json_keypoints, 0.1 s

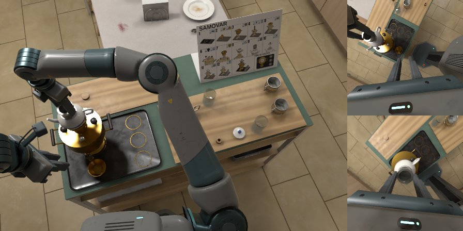R 585 139 394, 0 0 -100, -76 -65 0, 56. L 354 150 497, 14 -20 -97, -82 -58 0, 26. Base. Camera 52 -95 1294, 40 -12 -91, -29 -96 0
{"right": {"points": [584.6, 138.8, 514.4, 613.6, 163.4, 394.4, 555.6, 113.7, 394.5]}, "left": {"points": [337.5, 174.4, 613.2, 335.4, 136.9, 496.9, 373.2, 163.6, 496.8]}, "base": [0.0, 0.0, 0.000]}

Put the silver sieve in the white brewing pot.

{"right": {"points": [585.0, 139.2, 493.3, 610.1, 160.8, 373.3, 559.5, 117.5, 373.4]}, "left": {"points": [337.6, 174.5, 613.1, 335.6, 136.9, 496.8, 373.4, 163.7, 496.7]}, "base": [0.0, -0.2, 0.000]}
